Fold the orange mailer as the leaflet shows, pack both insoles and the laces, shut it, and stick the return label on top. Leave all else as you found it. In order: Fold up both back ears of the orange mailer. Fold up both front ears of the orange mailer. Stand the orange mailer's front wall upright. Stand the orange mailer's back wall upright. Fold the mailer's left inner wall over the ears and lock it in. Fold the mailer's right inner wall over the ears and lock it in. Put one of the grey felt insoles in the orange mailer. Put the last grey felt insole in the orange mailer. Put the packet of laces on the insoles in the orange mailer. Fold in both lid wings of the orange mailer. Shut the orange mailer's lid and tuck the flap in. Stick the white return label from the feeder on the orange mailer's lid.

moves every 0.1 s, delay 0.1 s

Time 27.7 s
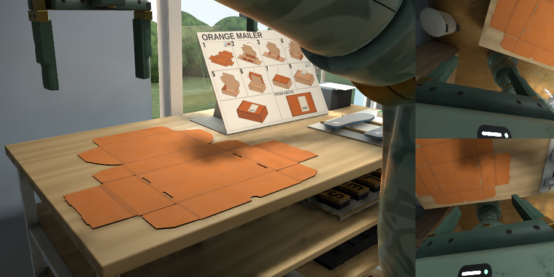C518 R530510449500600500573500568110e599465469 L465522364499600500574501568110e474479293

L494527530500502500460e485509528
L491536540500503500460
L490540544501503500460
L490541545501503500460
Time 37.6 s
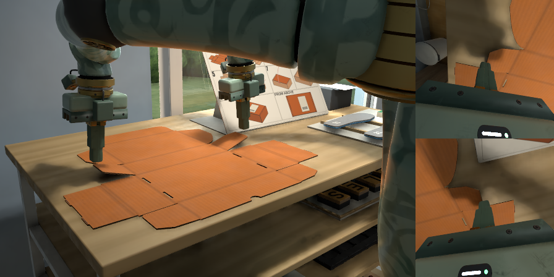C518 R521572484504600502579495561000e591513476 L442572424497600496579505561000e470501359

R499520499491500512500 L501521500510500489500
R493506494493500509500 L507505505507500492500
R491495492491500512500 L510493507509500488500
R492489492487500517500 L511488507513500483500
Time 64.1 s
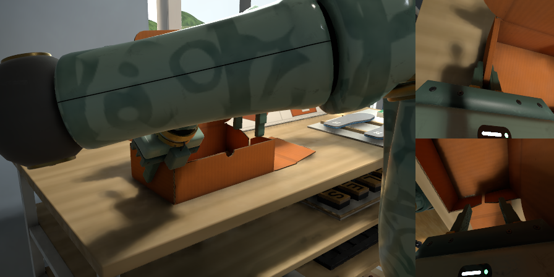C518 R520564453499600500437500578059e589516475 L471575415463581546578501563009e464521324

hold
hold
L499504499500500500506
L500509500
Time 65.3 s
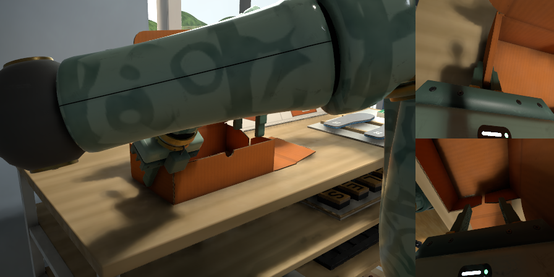C518 R520564453499600500437500578059e589516475 L471577415463581545578500562010e464522324

L499513501
hold
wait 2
L499513501501500500510
R500506499 L500512501501500500507
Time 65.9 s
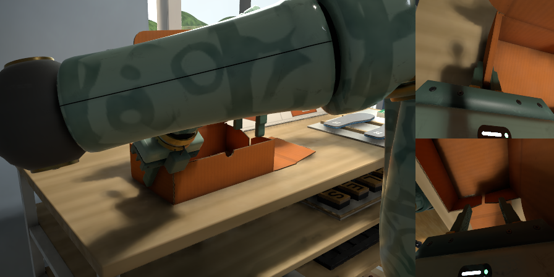C518 R520564453499600500437499578059e589516475 L471577415463581545578501562009e464522324

R499502499499502499460 L500511502
R501490500499513499460 L500511502
R505479503500526499460
R516481514500534500476e518480512 L499511502502499502500
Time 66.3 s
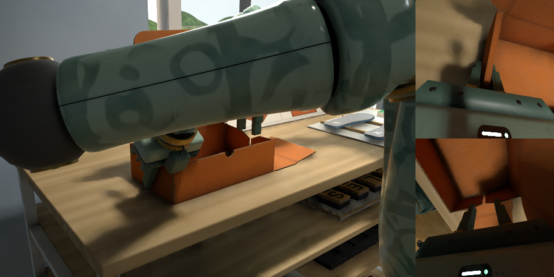C518 R521561453500600500449500586017e590511476 L472577415465582544578500562016e464522324

R527493522500536500500e530488516
R532502527500537499500e535493516
R532506527499537499500
R531512528499536499500
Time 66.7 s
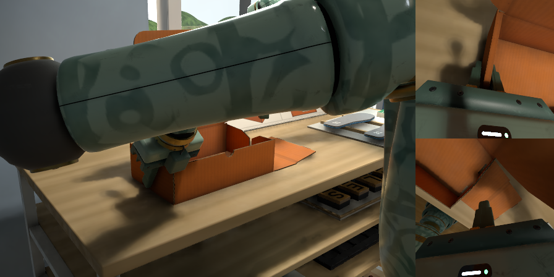C518 R533558462500600500502500600000e605507483 L472577415465582545578500562016e464522324

R530516528500536499500
R529518528500537499500
R528518528500536500500
R525516525500531500500
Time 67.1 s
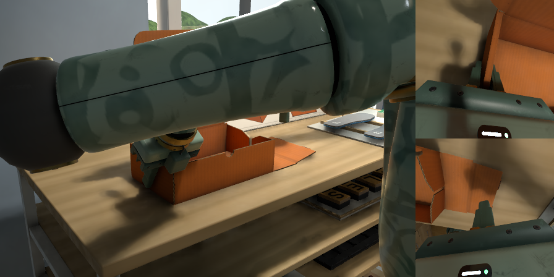C518 R545564473500600500550500587000e616507486 L472577415465582545578499562016e464522324

R520513520500525499500
R511508511500514499500
hold
R499500501
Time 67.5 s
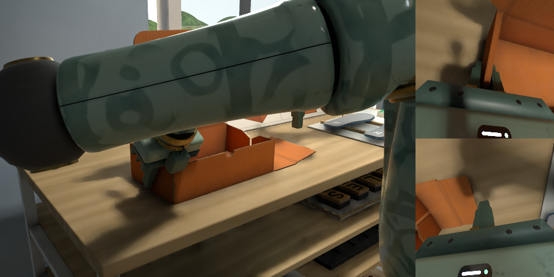C518 R554570482500600500578500562000e625508487 L472577415465582545578500562016e464522324

hold
R499500501500500500500
hold
R498507498
R497519494
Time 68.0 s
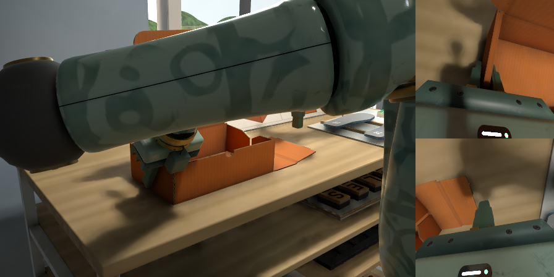C518 R553570482500600500578500562000e625508487 L472577415465582545578500562016e464522324

R497525493
R497523494
R496516495
R494508495
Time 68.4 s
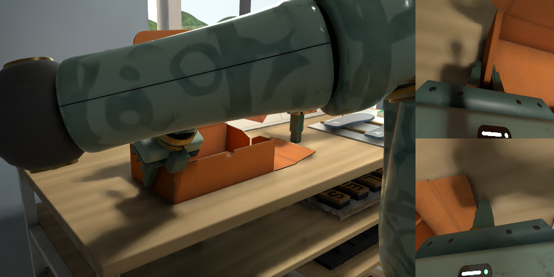C518 R552579479500600500578500563000e624513486 L472577415465583544578500562016e464522324

R494500496499500501500
R496493498498501503500
R496490499495501507500
R495488498492501511500
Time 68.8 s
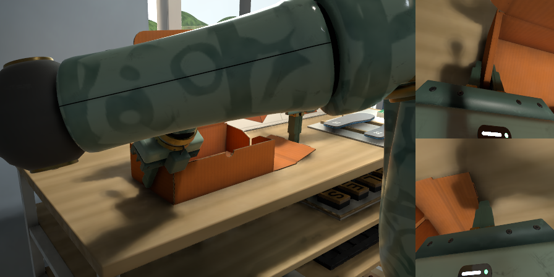C518 R551578477497600497578504562000e623514486 L472577415465582545578500562016e464522324

R494487496490500513500
R492488495489500514500
R489490493488500515500
R487490491487500517500
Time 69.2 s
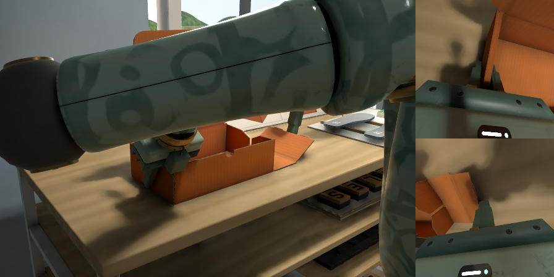C518 R548573475477596482575529559000e632515486 L472577415465582545578500562016e464522324

R485491490487500517500
R483492488487500517500
R482492488487501516520
R484492489488501515500
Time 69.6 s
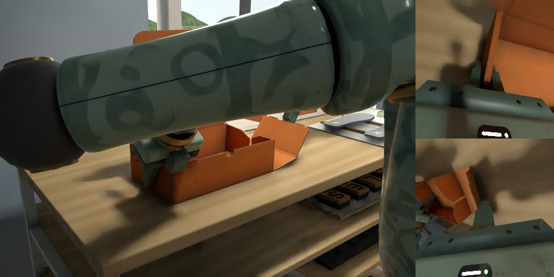C518 R542568470455582464564558551000e638520485 L472577415465582545578500562016e464522324

R482494488488500516540
R478497485487500517525
R474498481489500514510
R469498477
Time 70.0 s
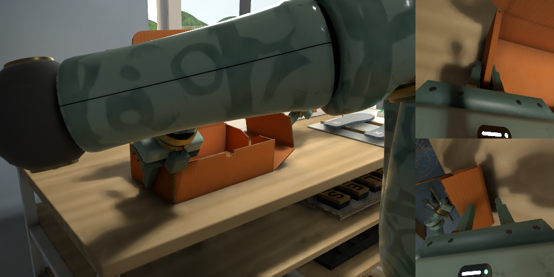C518 R533565463436559450546581536050e639530482 L472577415465582544578500562016e464522324

R467497476500500499505
R470497478504500494500
R475499482508500489500
R481503486512499485500
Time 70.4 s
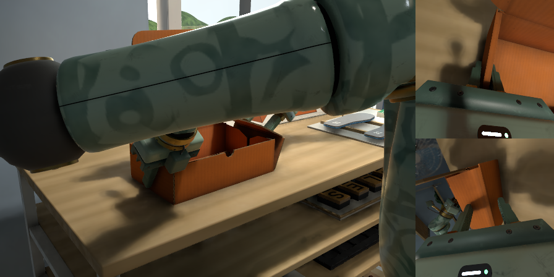C518 R520564453441566453552576540055e625528483 L472577415465582544578500562016e464522324

R488506491518502482497
R494508495526506481500
R497511498533509484500
R499515500539510490500
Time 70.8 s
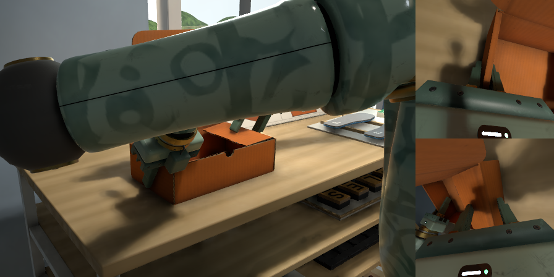C518 R517566450457588481569546555052e612517484 L472577415465582545578500562016e464522324

R500518502541509495500
R500519502540507499500
R501515502531503500487
R503509503516501498500
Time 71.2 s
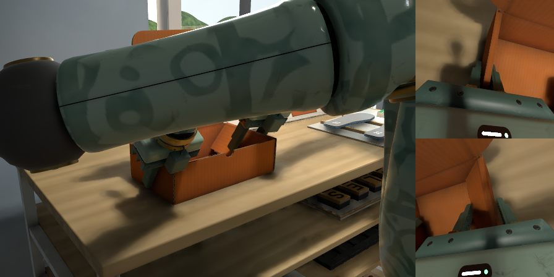C518 R517573450461584538578508562052e592508477 L472577415465582544578500562016e464522324

R505505505505501497482
R506503506501500498500 L499511502
R505502505500500499490
R506501506500500499487
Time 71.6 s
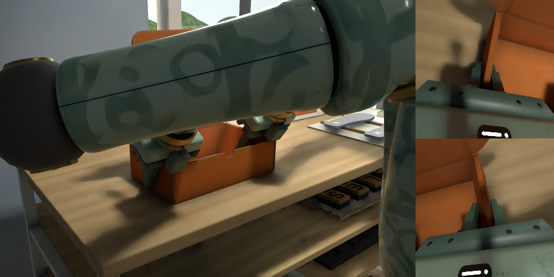C518 R518574452463581546579501562025e588508475 L472577415465582545578500562016e464522324

R506501506500500498490
R504501505500501497490
R502501504501501498490
R501501503501501499492
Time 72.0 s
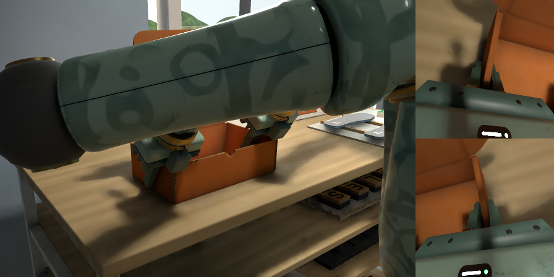C518 R520574453462581546578501562014e590508476 L472577415465583544578500563016e464522325

R500502503500501498493
R500502502500500498494
R500502502500500499495
R499502501500501499495
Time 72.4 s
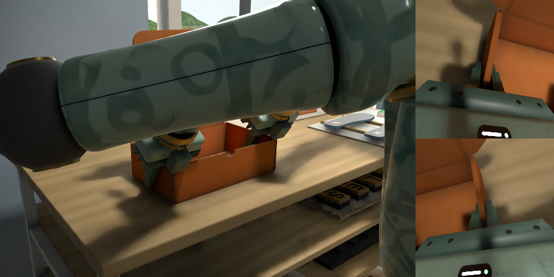C518 R520574453463581546578500562009e590507476 L472577415465583544578500563016e464522325

R499502501500501499495
hold
R499505500499501500506
R500510499
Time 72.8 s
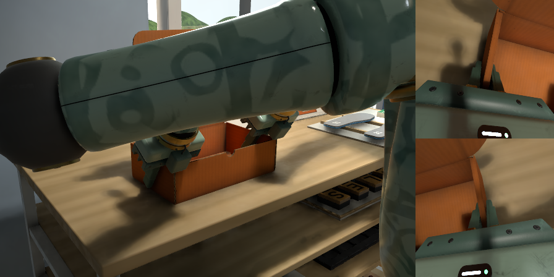C518 R520574453463581546578500562009e590507476 L472577415465583544578500563016e464522325

R500514499
R500515499500500499506
R500513500
R499512500
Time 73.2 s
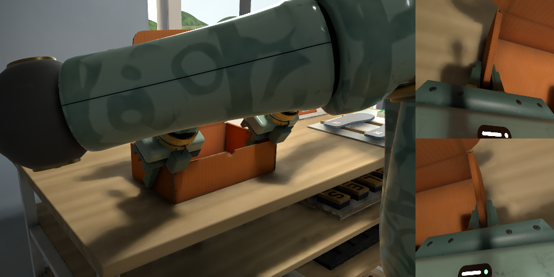C518 R520576453463581546578500562010e590509476 L472577415465583544578500563016e464522325

hold
R499511500500501500500
hold
hold
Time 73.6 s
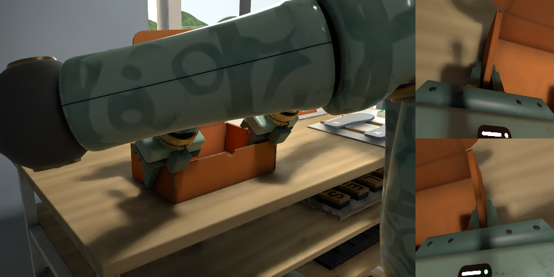C518 R520577453464581546578500562010e589509476 L472577415465583544578500563016e464522325

hold
R499511501500501501490
R499512501
hold
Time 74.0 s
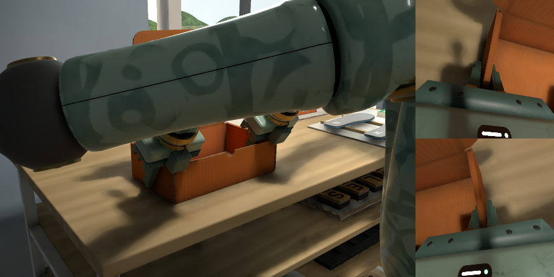C518 R520577453464582545578500562010e590509476 L472577415465583544578500563016e464522325

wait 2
R499512500501501500510
R498512500501501500507
R497511500
R497510500
